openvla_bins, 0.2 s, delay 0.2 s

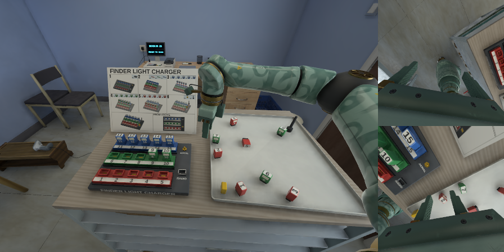R 67 16 530, -2 78 63, 37 -58 73, 43. L -457 156 187, 0 78 62, 75 -41 52, 110. Base. Head -21 39. Camera 470, 0 -78 -62

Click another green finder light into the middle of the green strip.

169 125 140 129 140 140 99 128 128 128 128 128 128 255 128 128 128 128 128
